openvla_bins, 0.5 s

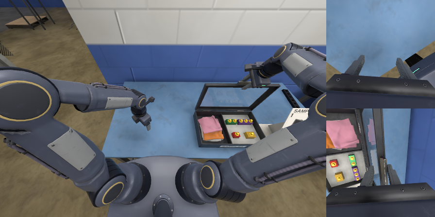R 446 -133 599, 0 23 97, 1 -97 23, 33. L -114 89 641, 1 58 81, 70 58 -42, 80. Base. Head 0 54. Camera 743, 0 -58 -81

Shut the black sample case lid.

128 156 112 134 128 128 69 128 128 128 128 128 128 185 128 128 128 128 128
